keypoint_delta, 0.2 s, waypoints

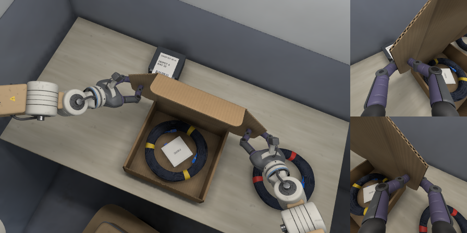R 302 821 263, -15 53 83, 98 1 17, 1, tips 0 -5 144, 0 12 147. L -39 821 400, 69 53 49, 59 -2 -81, 0, tips 0 5 143, 0 -12 147. Base. Camera 1864, 8 93 35, 100 -9 0

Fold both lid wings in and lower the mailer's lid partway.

R465499493528501505520500500t500504499i500481491 L521499470482501524485500515t500496499i500518492 B500500500
